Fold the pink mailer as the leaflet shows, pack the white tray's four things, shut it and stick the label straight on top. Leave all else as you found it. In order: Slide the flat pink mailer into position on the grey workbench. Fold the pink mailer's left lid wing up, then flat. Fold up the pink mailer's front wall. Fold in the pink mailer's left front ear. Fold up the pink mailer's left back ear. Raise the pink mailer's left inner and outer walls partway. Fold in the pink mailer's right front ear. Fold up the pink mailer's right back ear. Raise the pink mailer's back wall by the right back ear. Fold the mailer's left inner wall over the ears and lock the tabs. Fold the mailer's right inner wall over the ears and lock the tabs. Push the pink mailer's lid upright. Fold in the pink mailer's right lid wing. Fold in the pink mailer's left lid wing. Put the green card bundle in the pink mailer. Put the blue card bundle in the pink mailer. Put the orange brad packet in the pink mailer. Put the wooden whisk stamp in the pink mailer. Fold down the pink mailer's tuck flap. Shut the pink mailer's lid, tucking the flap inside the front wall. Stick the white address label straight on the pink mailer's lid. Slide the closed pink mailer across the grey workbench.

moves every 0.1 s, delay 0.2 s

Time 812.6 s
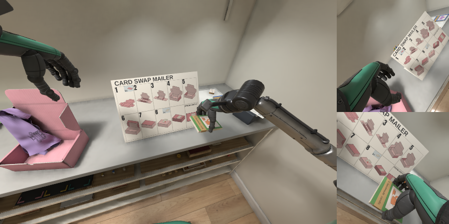C541 R539588336500600500472500596083t515498624i521596625m504596625r488590622l472592608e608569264 L432539317499600500490500401051t515486624i521420625m504419625r487419622l472417609e375543248 E494533

B489559491
B488560491
B489560491
B488559492
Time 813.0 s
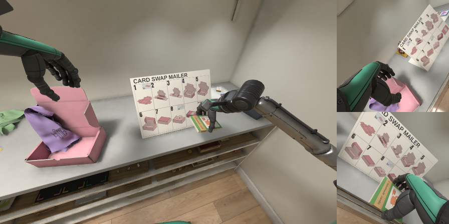C541 R539588336500600500472500596083t516498624i521596625m504596625r488590622l472592608e608569264 L432539317499600500490500401051t515486624i521420625m504419625r487419622l472417609e375543248 E494533

B489558492
B489557492
B489555492
B489553492
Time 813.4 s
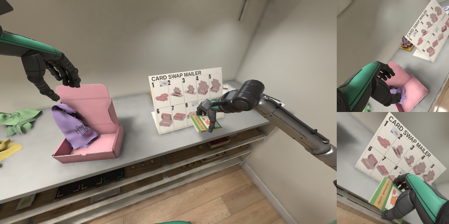C541 R539588336500600500472500596083t516498624i521596625m504596625r488590622l472592608e608569264 L432539317499600500490500401051t515486624i521420625m504419625r487419622l472417609e376543248 E494533

B490551492
B491548493
B491545494
B492541494
